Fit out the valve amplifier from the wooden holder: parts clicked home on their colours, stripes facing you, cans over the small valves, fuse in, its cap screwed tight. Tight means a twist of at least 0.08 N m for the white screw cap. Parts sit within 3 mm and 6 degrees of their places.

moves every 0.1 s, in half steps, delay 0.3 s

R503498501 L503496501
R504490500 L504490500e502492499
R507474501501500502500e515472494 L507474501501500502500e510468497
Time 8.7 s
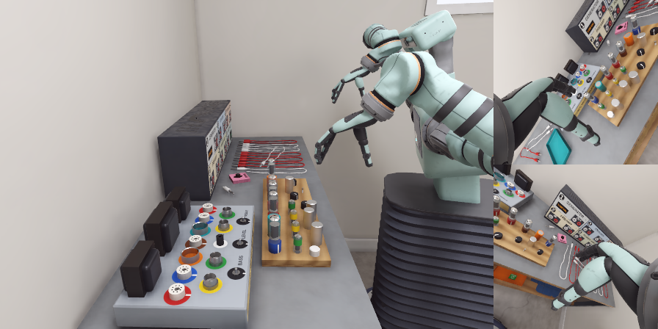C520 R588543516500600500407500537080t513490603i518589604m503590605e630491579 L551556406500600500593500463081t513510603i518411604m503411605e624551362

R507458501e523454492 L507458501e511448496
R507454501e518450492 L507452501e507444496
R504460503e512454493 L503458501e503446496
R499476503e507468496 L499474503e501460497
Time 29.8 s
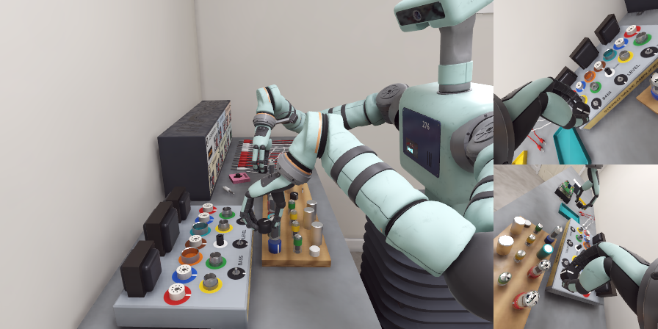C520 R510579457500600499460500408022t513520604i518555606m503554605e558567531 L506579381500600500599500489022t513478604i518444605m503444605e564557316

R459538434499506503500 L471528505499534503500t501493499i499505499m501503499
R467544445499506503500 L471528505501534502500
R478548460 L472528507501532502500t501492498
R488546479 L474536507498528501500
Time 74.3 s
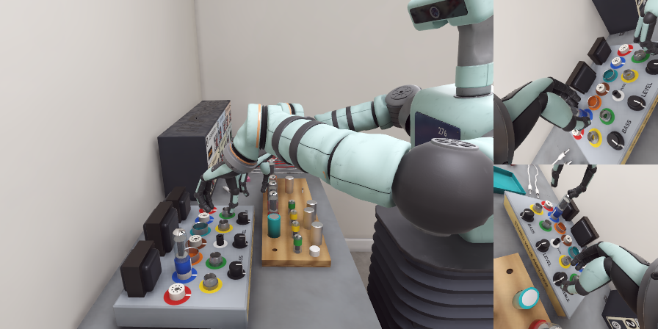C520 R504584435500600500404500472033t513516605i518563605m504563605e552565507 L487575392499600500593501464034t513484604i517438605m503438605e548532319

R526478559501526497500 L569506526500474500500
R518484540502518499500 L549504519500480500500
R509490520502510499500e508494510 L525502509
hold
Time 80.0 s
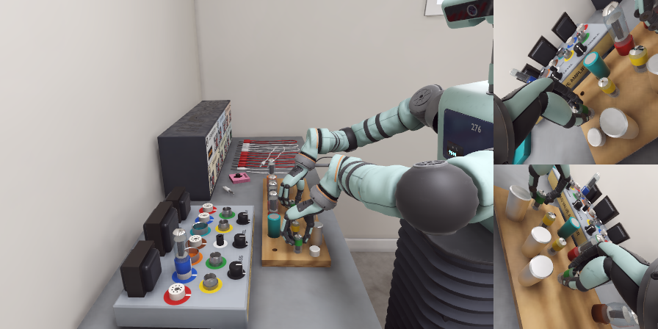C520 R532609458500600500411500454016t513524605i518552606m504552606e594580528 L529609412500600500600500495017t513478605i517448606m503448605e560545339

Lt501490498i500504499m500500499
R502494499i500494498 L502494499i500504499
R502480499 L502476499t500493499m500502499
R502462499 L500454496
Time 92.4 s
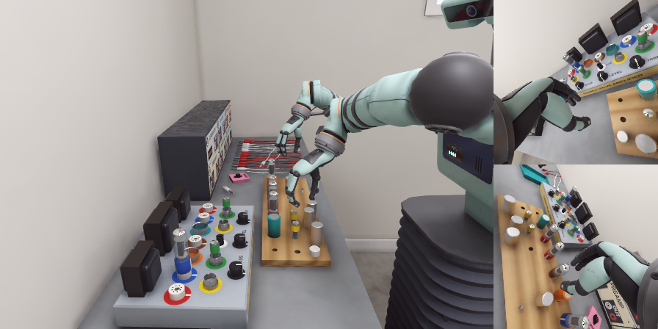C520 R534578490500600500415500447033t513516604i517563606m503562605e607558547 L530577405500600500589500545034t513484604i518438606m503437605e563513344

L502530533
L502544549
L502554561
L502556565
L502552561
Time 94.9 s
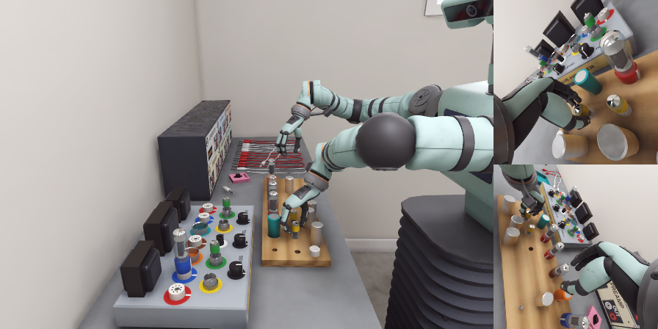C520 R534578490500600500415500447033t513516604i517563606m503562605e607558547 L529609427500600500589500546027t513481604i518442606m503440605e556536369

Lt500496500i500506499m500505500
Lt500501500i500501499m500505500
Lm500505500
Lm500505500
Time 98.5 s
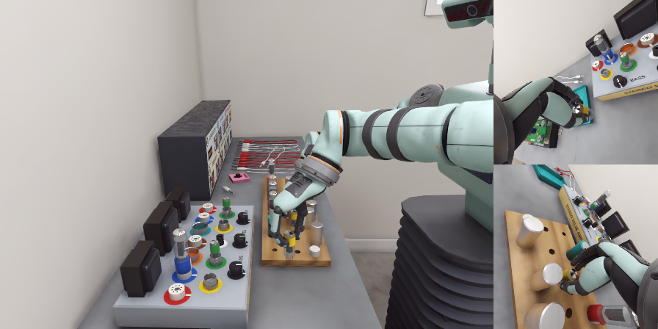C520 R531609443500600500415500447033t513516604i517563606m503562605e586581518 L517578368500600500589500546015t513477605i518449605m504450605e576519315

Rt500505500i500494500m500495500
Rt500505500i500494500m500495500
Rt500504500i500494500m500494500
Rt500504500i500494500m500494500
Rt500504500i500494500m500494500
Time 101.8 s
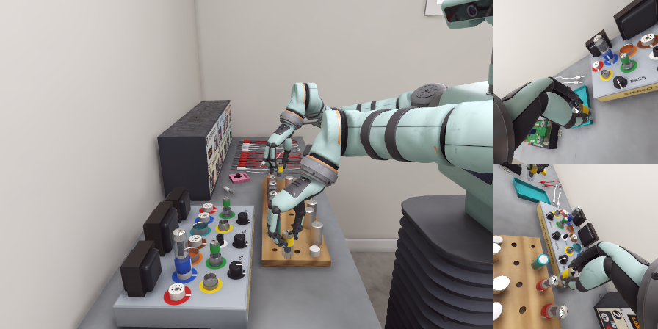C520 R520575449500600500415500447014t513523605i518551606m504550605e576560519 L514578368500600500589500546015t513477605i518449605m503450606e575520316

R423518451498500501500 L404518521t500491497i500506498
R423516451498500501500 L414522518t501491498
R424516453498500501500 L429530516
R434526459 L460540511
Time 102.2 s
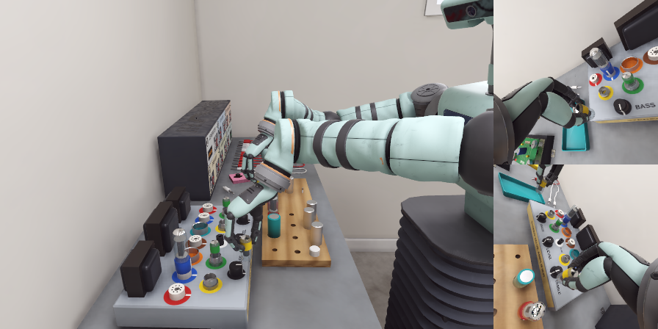C520 R504580440502600499415501447014t513523605i518551606m504550605e569560505 L494582372501600500589499546015t513477605i518449605m503450606e566527327

R448534467499500503500 L489542504
R473538481 L500524500
R494536494 L504506500501500502500
R504522503
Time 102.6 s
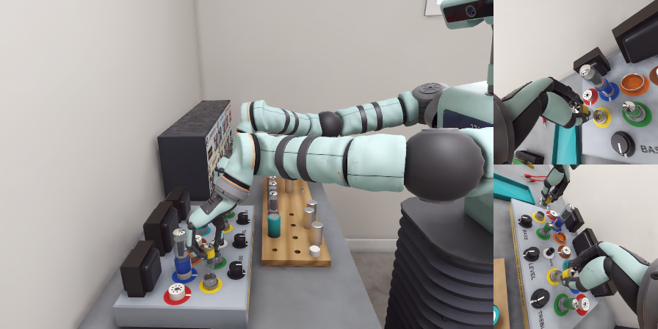C520 R487585430504600498416502446014t513523605i518551606m504550605e564556485 L479589375501600500589499546015t513477605i518450605m503450605e559535340

hold
R504498503
hold
hold
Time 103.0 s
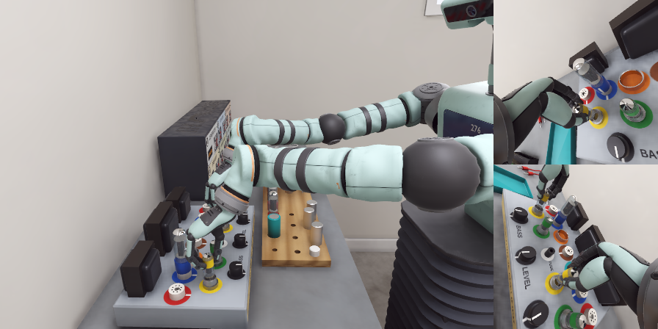C520 R483593427503600498416501446014t513523605i518551606m504550605e564557479 L479593374500600501589499546015t513477605i518450605m503450605e559537340

hold
L502496503
R506496503
hold
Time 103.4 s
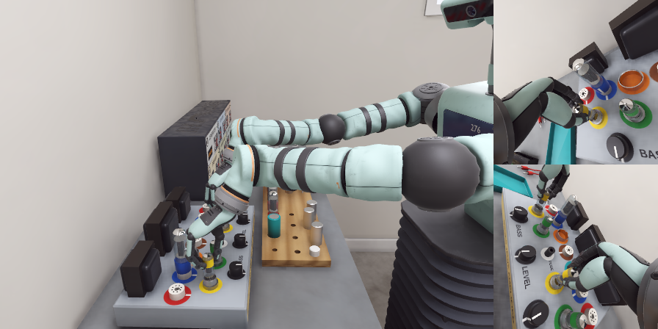C520 R483593427503600497416501446014t513523605i518551606m504550605e564557479 L479593375500600501589499546015t513477605i518450605m503450605e559537340

hold
hold
R502502503 L505500502503502501500
R500510504498502501500 L507506501504502500500
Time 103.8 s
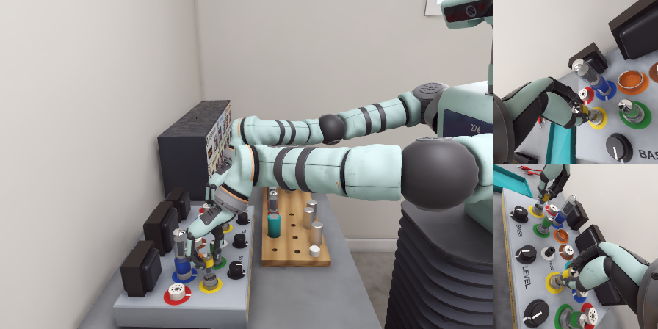C520 R483593427502600497416501446014t513523605i518551606m504550605e564557479 L479593375500600501589499546015t513477605i518450605m503450605e559537340

R502514503 L506512499
R504512503 L504514500
R504506503
hold
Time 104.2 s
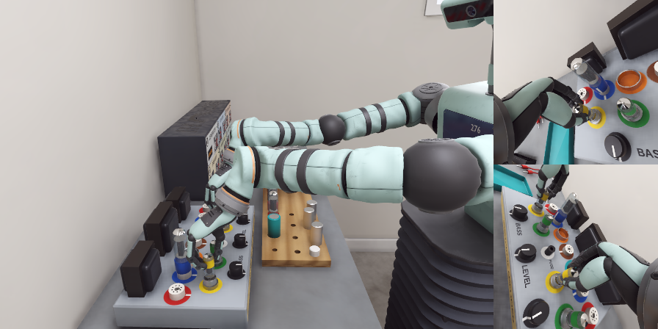C520 R482594427502600497415500447014t513523605i518551606m504550605e564558479 L479594375500600502589499545015t513477605i518450605m503450605e560537339

Rt502511497m500499500 L503498501
hold
hold
hold
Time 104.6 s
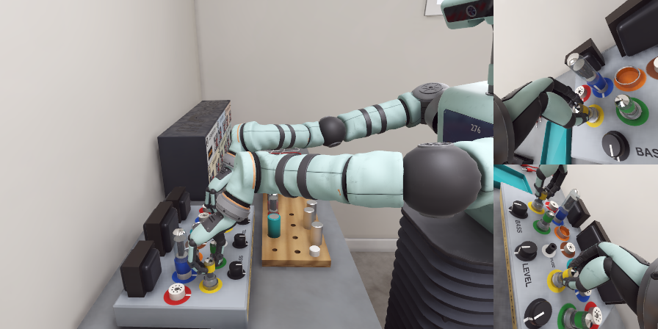C520 R482597428502600497415500447014t513523605i518551606m504550605e564559479 L479596375500600503589498545015t513477605i518450605m503450605e560539339

Rt501505499i499496499 Lt501496499i499503499m500501500
Rt500499500i500499500m500499500 Lt500499500i500501500m500501500
Ri500501500m500501500 Lt500501500i500499500m500499500
Rt500499500i500502500m500502500 Lt500501500i500498500m500498500
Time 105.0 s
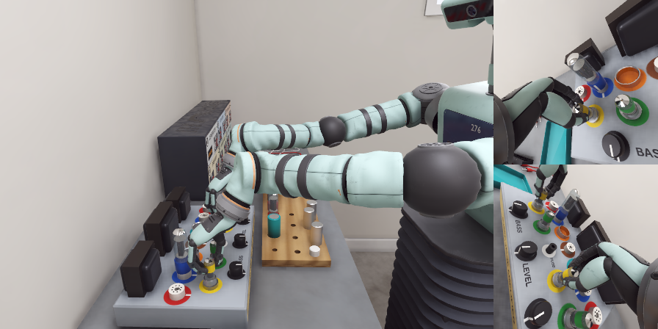C520 R482597428502600497415500447014t513524605i518551606m503550605e564559479 L479596375500600503589498545015t513477605i518450605m503450605e559539339

Rt500498500i500502500m500503500 Lt500502500i500497500m500497500
Rt500497500i500503500m500504500 Lt500503500i500497500m500497500
Rt500493500i500508499m500509500 Lt500505500i500493500m500491500
Rt500496500 Lt500503500
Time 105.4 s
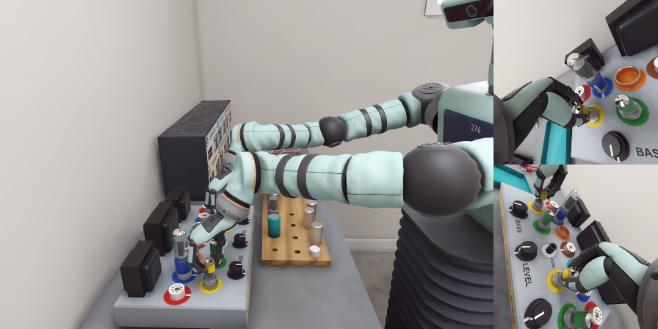C520 R482597428502600497415500447017t513522605i518553606m503551605e564559479 L479597375500600503589498545018t513479605i518448605m503449605e559539339

Rt500499500 Lt500501500i500495500
Ri500501500
Li499499500
hold
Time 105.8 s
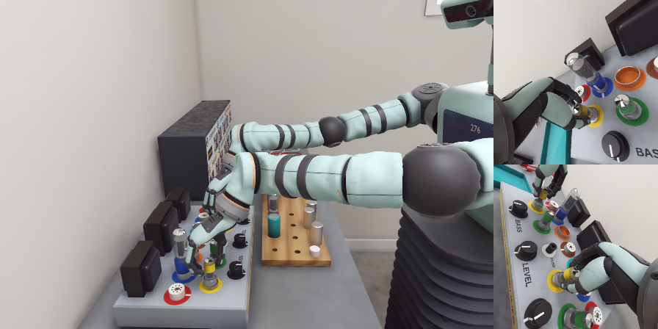C520 R482597428502600497415500447029t513517605i518559605m503559605e564559479 L479597375501600503589498545028t513483605i518442605m503441605e559539339

R503486501 L503488501
R505468502 L503472501
R507462501503500501500 L504464503498500501500
R509470500505500504500 L506466503497500502500
R509482500505500504500 L506476503496500500500
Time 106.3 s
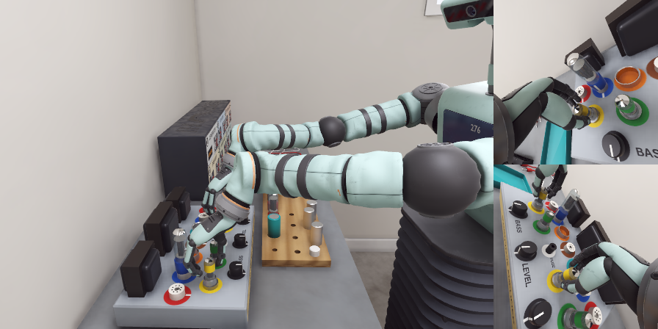C520 R482596428502600497415500447030t513518605i518560605m503561605e564559479 L479596375501600503589498545030t513482605i517440605m503439605e560538339

hold
hold
hold
Rt500507500i499495500m500494500 Lt500493500i500504500m500505500
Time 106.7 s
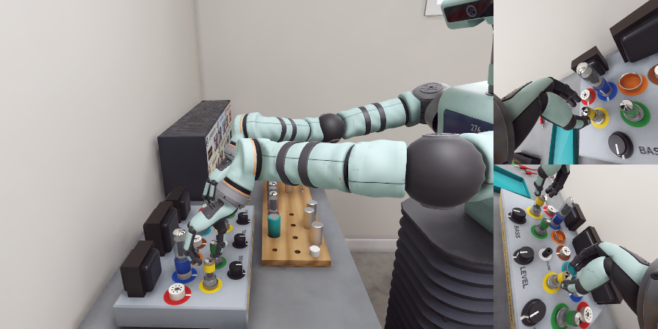C520 R483590427500600499415500447030t513518605i518560605m503561605e564557480 L479590375500600501589500545030t513482605i517440605m503439605e560535339

hold
Ri500494500m500494500 Lt500494500i500505500m500505500
Rt500505500i500494500m500494500 Lt500495500i500505500m500505500
Rt499505500i500494500m500494500 Lt500495500i500504500m500505500
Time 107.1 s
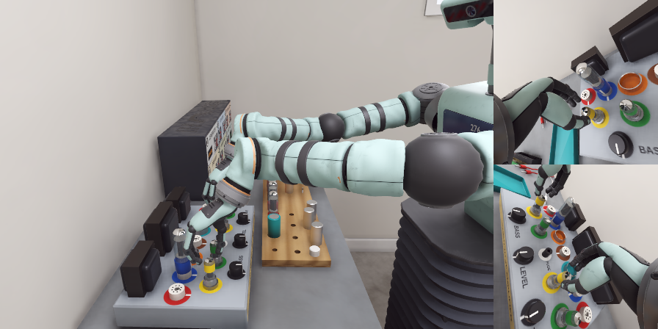C520 R483590427500600500415500447028t513519605i518559605m503560606e564557480 L479590375500600500589500545028t513481605i517441605m503440605e560535339

Rt499506500i500494500m500494500 Lt500494500i500505500m500505500
Rt500505499i500496499m500498499 Lt500495500i500505500m500505500
Rt502517493i499488495m500494497 Li500505500m500504500
Rt501506498i500496499m500497499 Lt500495498i500503499m500502499
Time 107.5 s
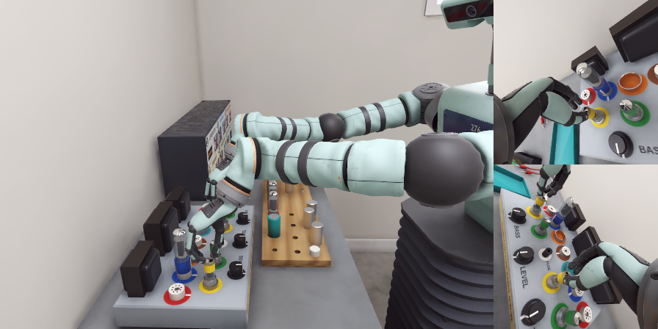C520 R483590427500600500415500447012t513527605i518552606m503551606e564557480 L479590375500600500589500545014t513474605i517447605m503447605e560535339

Rt501512495i500493497m500495498 Lt500499500i500502500m500502500
Rt500503499i500497499m500499500 Lm500501500
Rt500498501i500501500m500502501
L503500501
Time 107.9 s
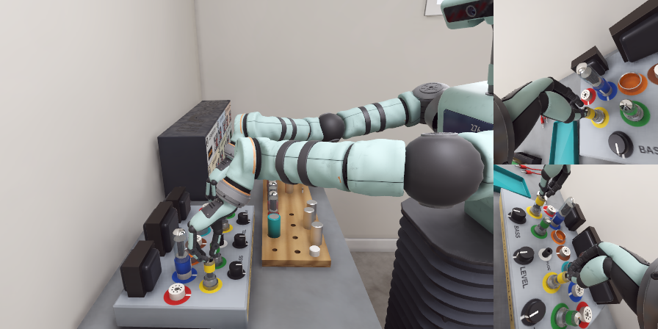C520 R483590427500600500415500447000t513536602i517545604m503546604e564557480 L479590375500600500589500545004t513468605i517452605m503452605e560535339

L503508501e498504508
Rt501506498i500495499m500498499 L503520501e497506511
Rt500499501i500502501m500500501 L503530501e495518512
R504502503t501504498i500498499m500498499 L503530501t499500499
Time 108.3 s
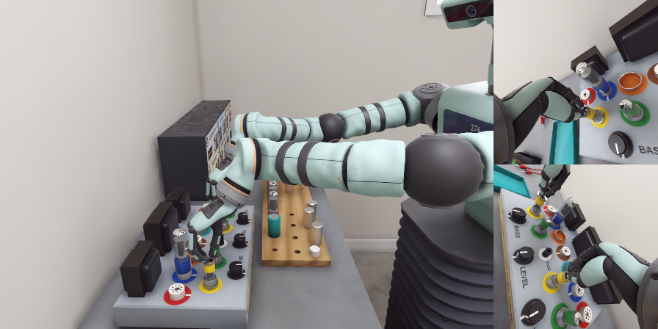C520 R483590427500600500415500447000t513535603i518546604m503546605e564557480 L479591375500600500589500545003t513468605i517453605m503453605e560535339

R501512502t500495502i500502501m500502501 L503524501
R498522501 L503514501
R497532499m500502501 L503502501
R500534500 L501496502i500502499m501502499
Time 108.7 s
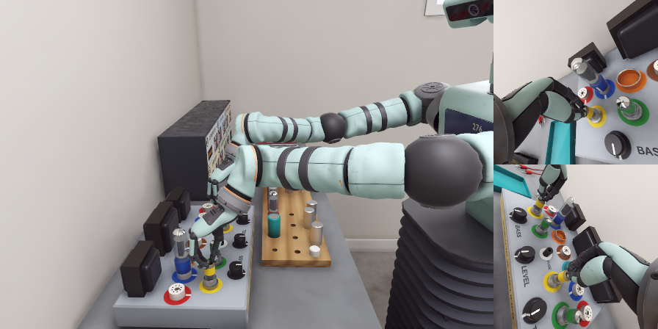C520 R484590428500600499415500447000t513536603i518546604m503545604e564557480 L480594375499600500589501545005t513469604i517452606m503451606e559536340

Rt499498500m500502502 L501496502500500500500t500495498i500505498m501504498
R504518500t499498500 Li500505498
R504506500t499497501m500503503
R504500500 Lm500502499
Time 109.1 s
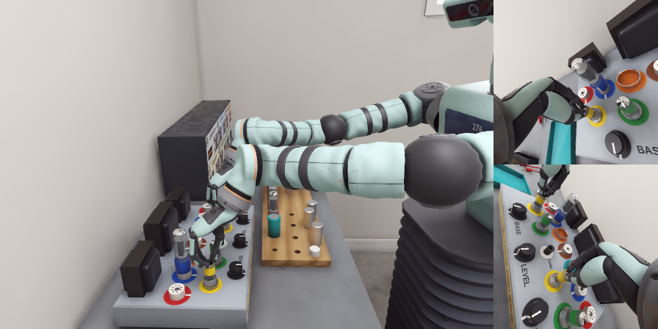C520 R483593428499600499415499447001t513533604i518547605m503546604e564558479 L480593375500600500589500545004t513469604i518453605m503452606e559536340

R504500500
hold
Rt500499500m500504503
hold
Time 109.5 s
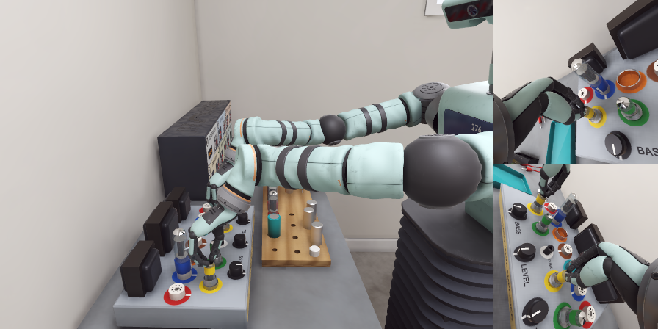C520 R483593428500600500415500447003t512531605i518547605m503546604e564558480 L479593375500600500589500545001t513467603i518454605m504453605e559536340

R504488500t500495500i500505500m501510503 L504486500t500499500i500501500m500499500
R508464502t501491500i500512500m501518502 L508462502t500508501i500492501m500491501
R523450517500496500500t501486499i500516499m501517499 L526448513500506500500t500520502i500480501m500482501
R549456544500488500500t500484500i500517500m500515498 L556454531500516500500t500523501i500478500m500481500
R568468561500484500500t500485500i500514500m499511499 L577466544500522500500i500485500m500487500
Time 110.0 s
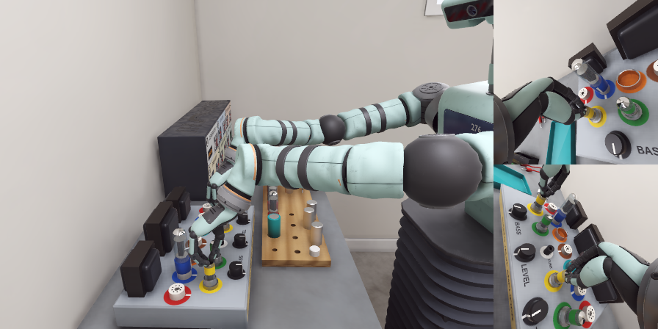C520 R483592428500600500415500447007t512529605i518548606m503549607e564558480 L480592375500600500589500545000t513466603i518455604m504453604e560536340

R575478568500484500500t500490500 L585476551500524500500
R573486569499482498500 L585484551499524498500t500503500
R572490568499482498500 L584486549499524498500
R572490568501482497500 L583486547501524497500
